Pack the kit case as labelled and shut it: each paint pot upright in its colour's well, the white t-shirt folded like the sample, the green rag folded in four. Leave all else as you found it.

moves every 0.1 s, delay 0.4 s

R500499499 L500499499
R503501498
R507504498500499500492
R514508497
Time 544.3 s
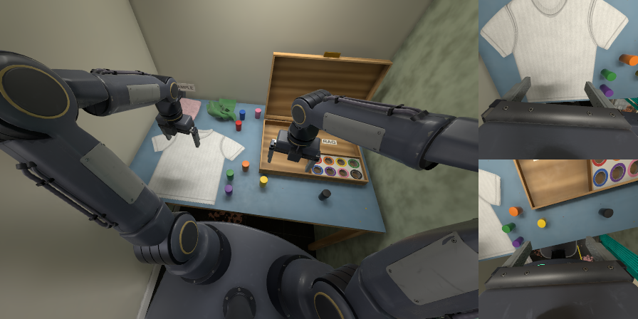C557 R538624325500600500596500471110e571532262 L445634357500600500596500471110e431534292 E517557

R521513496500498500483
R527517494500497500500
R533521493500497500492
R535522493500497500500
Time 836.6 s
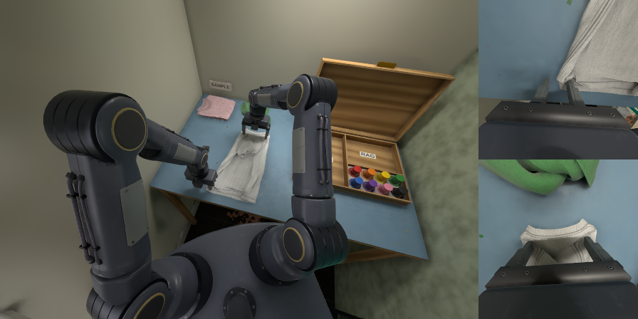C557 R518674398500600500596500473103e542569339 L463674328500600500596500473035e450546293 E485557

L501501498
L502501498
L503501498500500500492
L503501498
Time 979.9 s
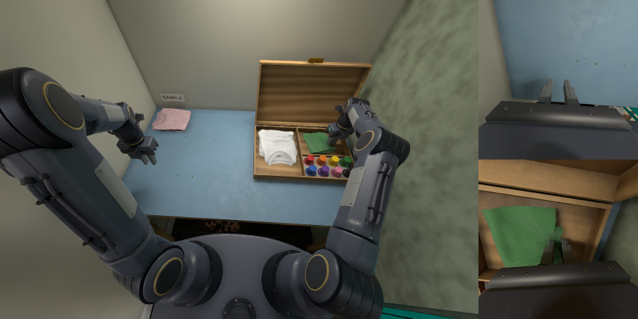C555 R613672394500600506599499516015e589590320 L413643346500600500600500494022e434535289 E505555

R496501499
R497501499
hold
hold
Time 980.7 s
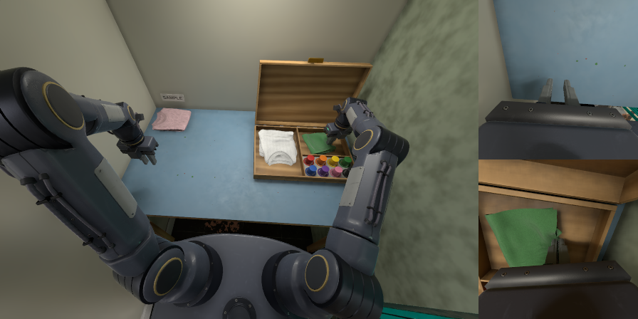C555 R611672395500600505599499516002e588589321 L413643346500600500600500494022e434535289 E505555

R498497499502499500500
R498492499504499500500
R498487499506499500500
R498483499507498500500
R497481500508498500500
R496481500509498501500
R494482500509498501500
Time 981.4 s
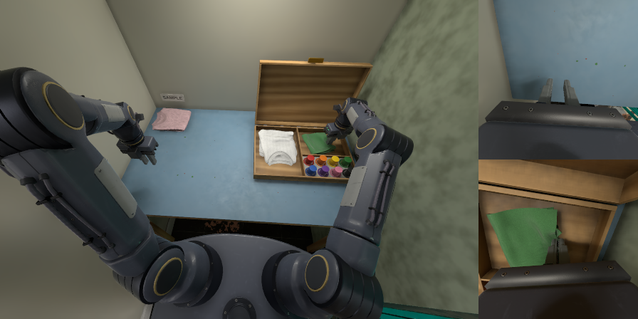C555 R611670395500600509598498517002e589583318 L413643346500600500600500494022e434535289 E505555

R493482500509497500500
R491482500509497500500
R491485499509497501500
R493487499507498501500
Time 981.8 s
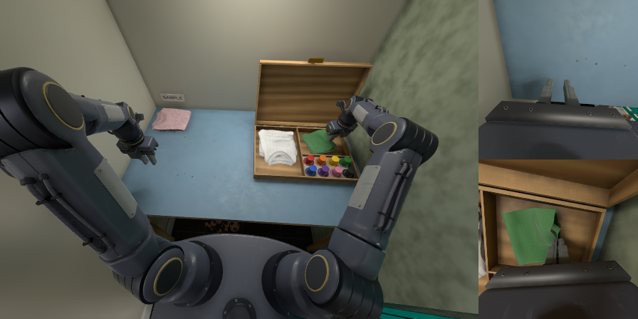C555 R609664395499598520598497520002e591576313 L413643346500600500600500494022e434535289 E505555

R495490499505499501500
R496494500503499500500
R499497499
hold
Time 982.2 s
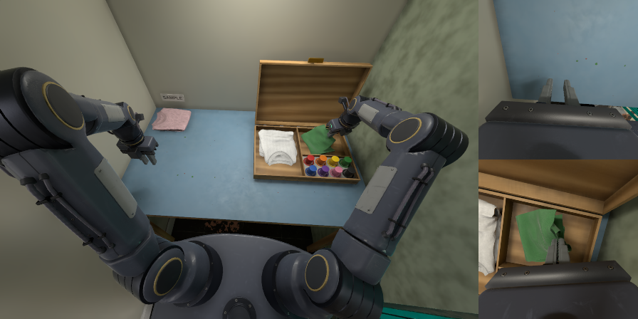C555 R606657395498595532597494523002e592567307 L413643346500600500600500494022e434535289 E505555

R500499499
hold
hold
hold
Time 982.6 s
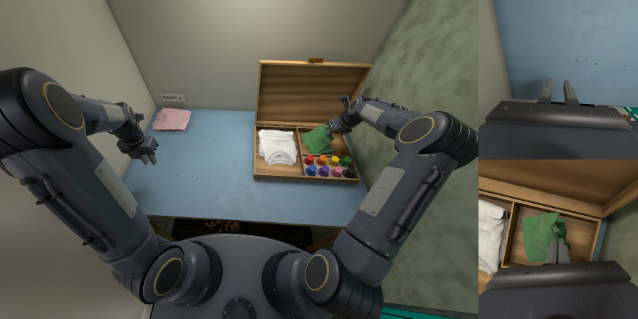C555 R605654395497593537597494524002e592564305 L413643346500600500600500494022e434535289 E505555

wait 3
R498498499500499501500
R497497498498498502500
R494494497496496504500
R491492497494494506500
R488490497493492507500
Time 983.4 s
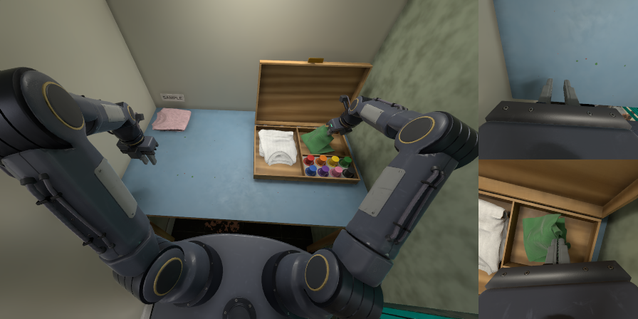C555 R604654395497593537597494524002e593564305 L413643346500600500600500494022e434535289 E505555

R486489497492492507500
R485490496491492508500
R484490496490492509500
R485492496490492509500
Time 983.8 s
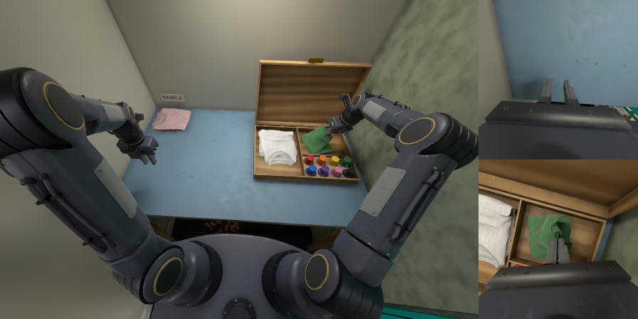C555 R602652394488595530595502531002e594567306 L413643346500600500600500494022e434535289 E505555

R485492497490493508500
R485493497490493508500
R487494496492494507500
R491496496494496505500
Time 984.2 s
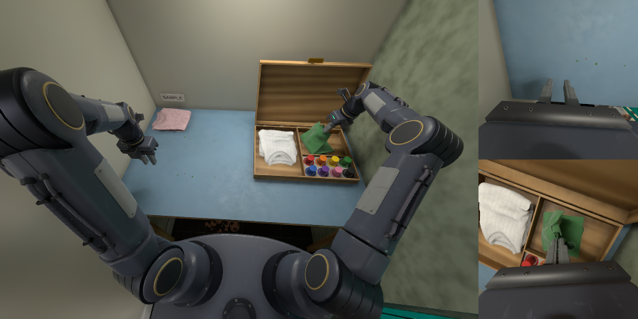C555 R595648393474595515590518540002e593574311 L413643346500600500600500494022e434535289 E505555

R495497497497498502500
R497498498499499501500
hold
hold
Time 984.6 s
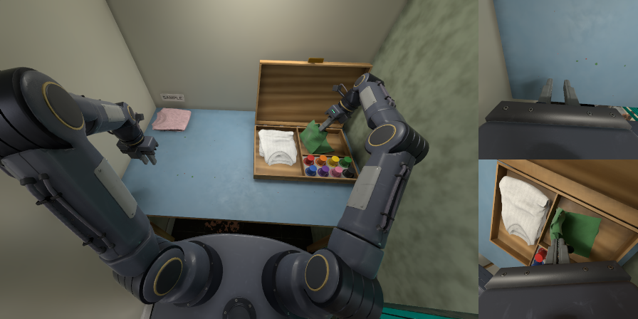C555 R590645392463593499583533545002e590584318 L413643346500600500600500494022e434535289 E505555

hold
hold
hold
hold
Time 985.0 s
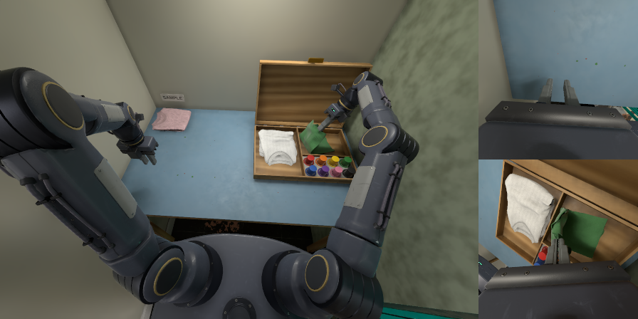C555 R589645392462592497582535546002e589584318 L413643346500600500600500494022e434535289 E505555

hold
hold
hold
hold
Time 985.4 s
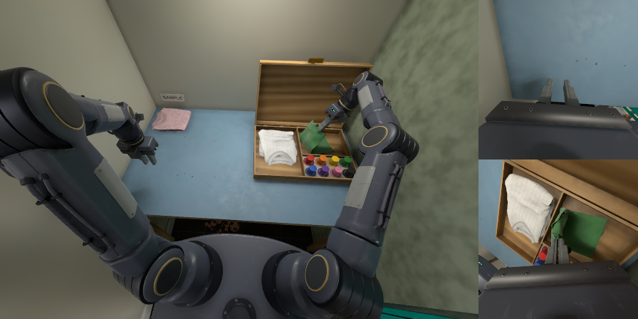C555 R589645392462592497582535546002e589584318 L413643346500600500600500494022e434535289 E505555

R502500499500500499500
R505501500502501497500
R510502500504503495500
R515502500506504492500
R519504500507505490500
R520505501508505489500
R520507501507505489500
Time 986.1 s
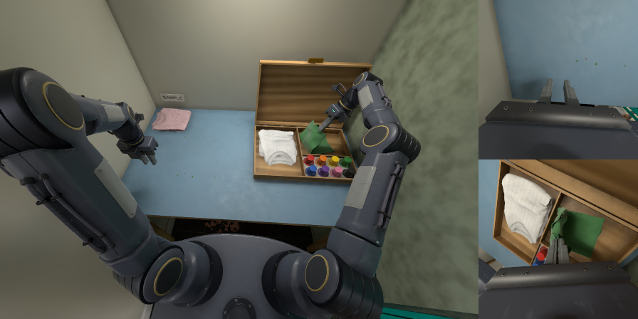C555 R590645392465594499583532545002e589584318 L413643346500600500600500494022e434535289 E505555

R520510501506505490500
R518512502504504492500
R516513502503503494500
R515514501503503494500
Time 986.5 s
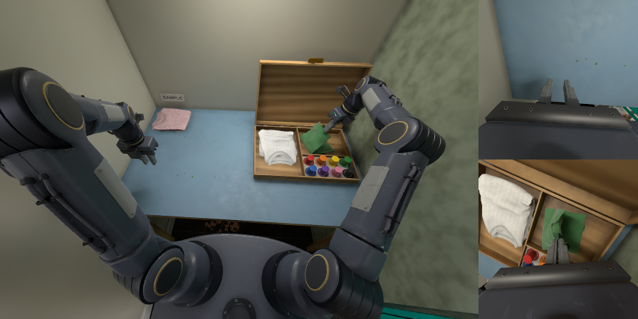C555 R600648393481597512591513541002e592573312 L413643346500600500600500494022e434535289 E505555

R514514501503502494500
R512515500501502496500
R510517500499501497500
R508518499498500498500
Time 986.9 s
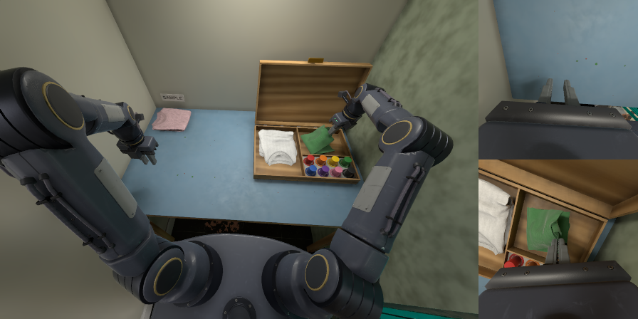C555 R607654394492598518593501536002e592573311 L413643346500600500600500494022e434535289 E505555

R505519499496500499500
R502516498496500499500
R499514497496500499500
R498509497496500499500
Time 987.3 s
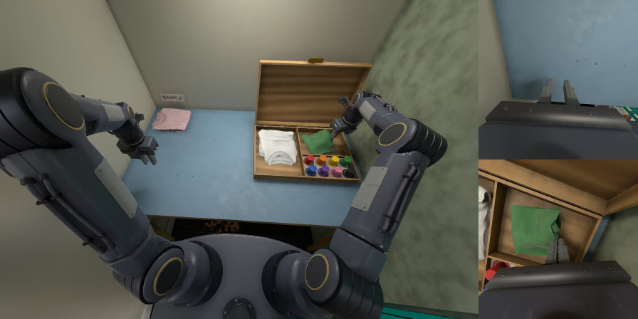C555 R611662394496598518594497535002e593577313 L413643346500600500600500494022e434535289 E505555

R499506498
hold
hold
hold
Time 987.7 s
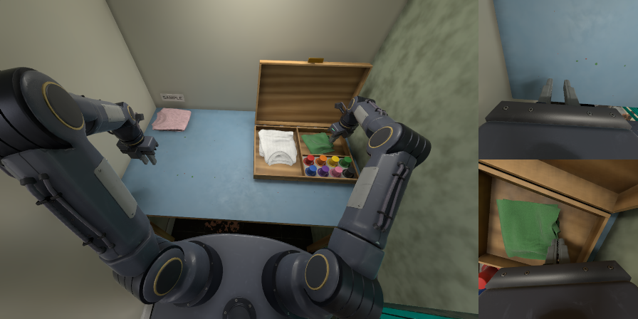C555 R612668394498599511594498535002e592583316 L413643346500600500600500494022e434535289 E505555

R500499498
R500499496500500500510
R500499495500500500508
R500499496500500500518
R501499497
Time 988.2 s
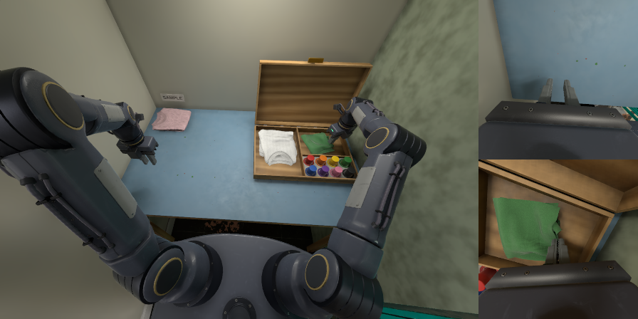C555 R612669394498599511594498535002e592584317 L413643346500600500600500494022e434535289 E505555

R503499498
hold
hold
hold
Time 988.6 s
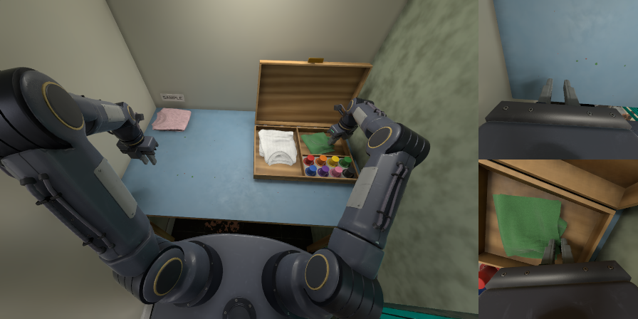C555 R612669392498599510594499535012e592582316 L413643346500600500600500494022e434535289 E505555

hold
R500497499
R500493499
R499485499
R498479499500500500510
R496475500501502500500
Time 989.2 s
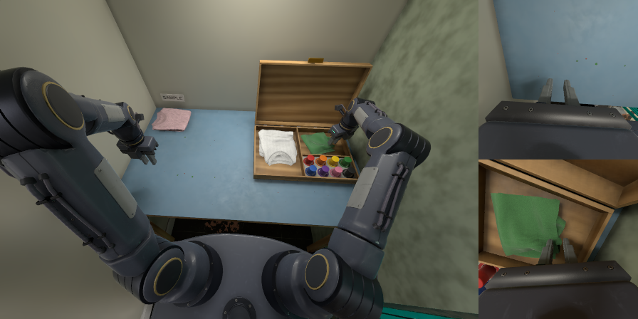C555 R613669392498599510594499535020e592582316 L413643346500600500600500494022e434535289 E505555

R493474501501504500536
R489474502502507500500
R486475503503510500540
R486477503504510500530
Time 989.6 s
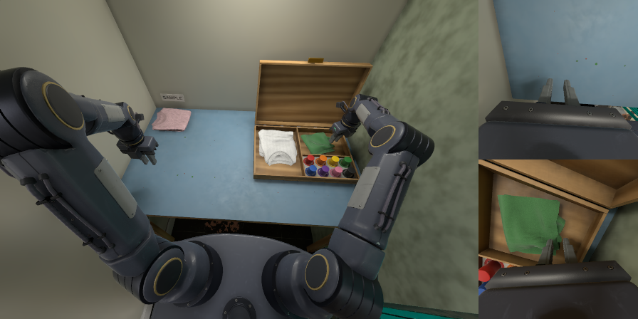C555 R612662392498599511594498535020e591578314 L413643346500600500600500494022e434535289 E505555

R487481503503508500522
R491487502502505500500
R494492501501503500500
hold
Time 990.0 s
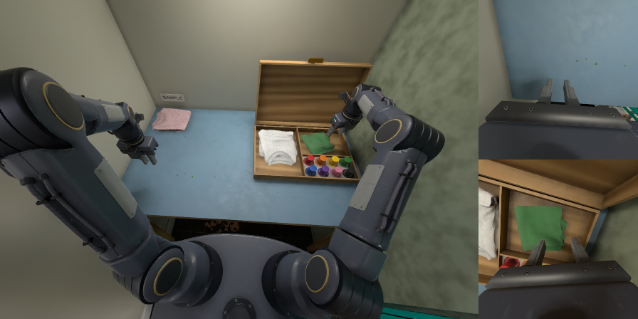C555 R608652394499599514597497523065e588570312 L413643346500600500600500494022e434535289 E505555

hold
hold
R498495499502501500500
R496489499504501500503
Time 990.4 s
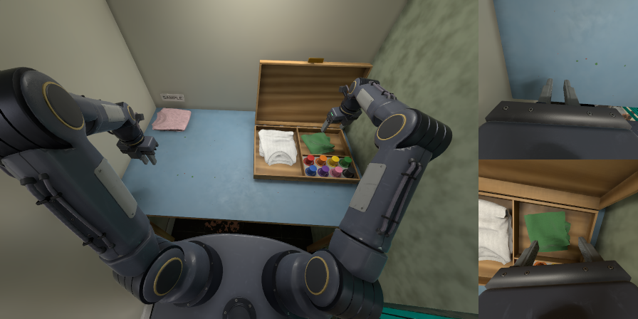C555 R604647395500599517599497517080e586568311 L413643346500600500600500494022e434535289 E505555

R492480500506500500500
R488473501509500500504
R485465501511501500500
R484460501513502500503
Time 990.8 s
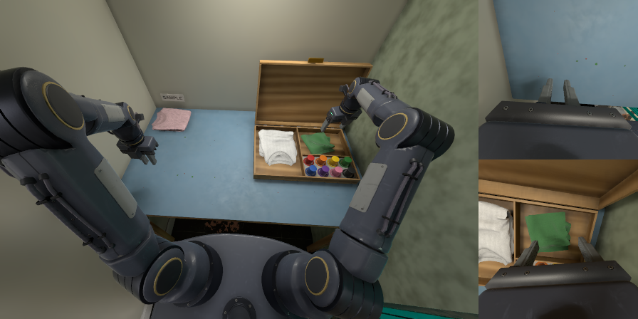C555 R603645395501598520599496515080e586565309 L413643346500600500600500494022e434535289 E505555

R483458502513502500500
R483458503513502500500
R483459505514501500500
R483459508515501500503
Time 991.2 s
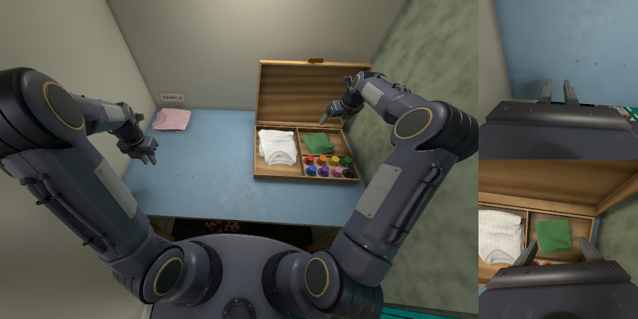C555 R599634395501595532599494514087e585558304 L413643346500600500600500494022e434535289 E505555

R482459512515501499500
R482460516515501499500
R483463519515500500500
R484463523516500500500
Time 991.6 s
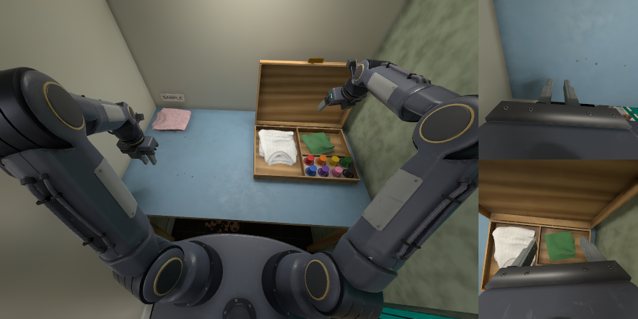C555 R591616398502586551599492510090e582547293 L413643346500600500600500494022e434535289 E505555

R484464526516500499500
R484467526516500499500
R485470524515500499500
R488473521513500499500
